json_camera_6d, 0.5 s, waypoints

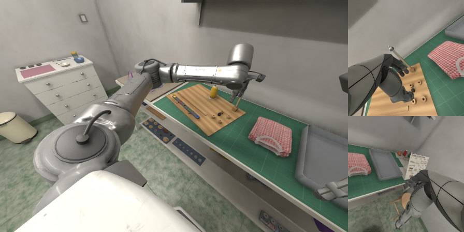R 312 129 193, 0 71 70, 99 7 -8, 104, tips 9 -10 133, 25 112 135, 7 113 135, -11 113 131. L 312 -95 587, 1 72 69, -69 50 -52, 55, tips 13 -15 134, 26 -86 135, 7 -87 135, -11 -43 71. Base. Camera 550, 0 -72 -70
{"right": {"position": [0.312, 0.129, 0.193], "rotation": [0.104, -0.697, 0.709, 0.995, 0.070, -0.076], "gripper": 0.104, "thumb": [0.009, -0.010, 0.133], "index": [0.025, 0.112, 0.135], "middle": [0.007, 0.113, 0.135], "ring": [-0.011, 0.113, 0.131]}, "left": {"position": [0.312, -0.095, 0.587], "rotation": [0.721, 0.477, -0.502, -0.693, 0.504, -0.516], "gripper": 0.055, "thumb": [0.013, -0.015, 0.134], "index": [0.026, -0.086, 0.135], "middle": [0.007, -0.087, 0.135], "ring": [-0.011, -0.043, 0.071]}, "base": [0.000, 0.000, 0.000]}

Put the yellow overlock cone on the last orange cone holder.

{"right": {"position": [0.315, 0.129, 0.194], "rotation": [0.103, -0.697, 0.710, 0.995, 0.072, -0.074], "gripper": 0.104, "thumb": [0.009, -0.010, 0.133], "index": [0.025, 0.112, 0.135], "middle": [0.007, 0.113, 0.135], "ring": [-0.011, 0.113, 0.131]}, "left": {"position": [0.315, -0.095, 0.588], "rotation": [0.722, 0.480, -0.499, -0.692, 0.502, -0.518], "gripper": 0.055, "thumb": [0.012, -0.015, 0.134], "index": [0.026, -0.086, 0.135], "middle": [0.007, -0.087, 0.135], "ring": [-0.011, -0.043, 0.070]}, "base": [-0.004, 0.001, 0.012]}
